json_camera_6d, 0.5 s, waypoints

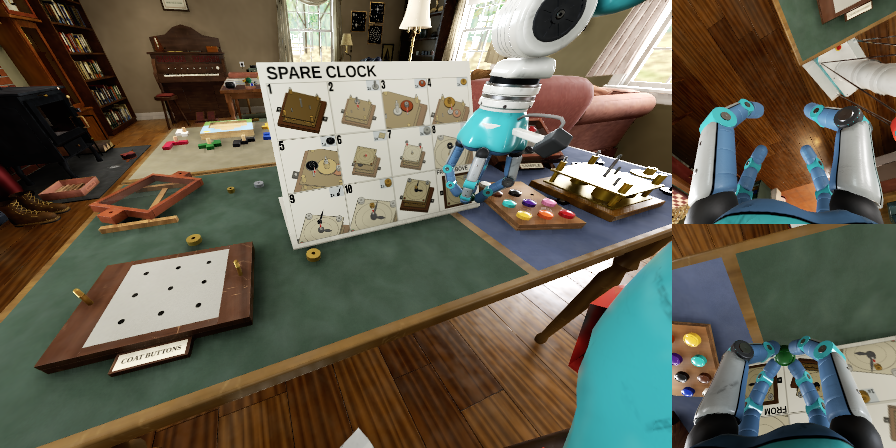R 221 -52 372, 0 80 59, -79 -36 49, 17, tips 0 -15 123, 16 0 123, 0 15 122, -15 0 122. L -446 -23 -77, 0 80 60, 80 -36 48, 61, tips 0 37 123, 37 0 123, 0 -37 123, -37 0 123. Base. Head -37 37. Camera 271, 0 -80 -60
{"right": {"position": [0.221, -0.052, 0.372], "rotation": [-0.607, 0.473, -0.638, -0.795, -0.361, 0.488], "gripper": 0.017, "thumb": [0.000, -0.015, 0.123], "index": [0.016, 0.000, 0.123], "middle": [0.000, 0.015, 0.122], "ring": [-0.015, 0.000, 0.122]}, "left": {"position": [-0.446, -0.023, -0.077], "rotation": [-0.600, -0.479, 0.640, 0.800, -0.363, 0.479], "gripper": 0.061, "thumb": [0.000, 0.037, 0.123], "index": [0.037, 0.000, 0.123], "middle": [0.000, -0.037, 0.123], "ring": [-0.037, 0.000, 0.123]}, "base": [0.000, 0.000, 0.000], "head": [-0.644, 0.646]}

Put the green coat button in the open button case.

{"right": {"position": [0.031, -0.019, 0.329], "rotation": [-0.574, 0.491, -0.655, -0.819, -0.345, 0.458], "gripper": 0.003, "thumb": [0.000, 0.001, 0.113], "index": [-0.007, 0.000, 0.109], "middle": [0.000, -0.007, 0.109], "ring": [0.007, 0.000, 0.109]}, "left": {"position": [-0.446, -0.023, -0.077], "rotation": [-0.600, -0.479, 0.640, 0.800, -0.363, 0.478], "gripper": 0.062, "thumb": [0.000, 0.037, 0.123], "index": [0.038, 0.000, 0.123], "middle": [0.000, -0.038, 0.123], "ring": [-0.038, 0.000, 0.123]}, "base": [0.000, 0.000, 0.000], "head": [-0.642, 0.646]}
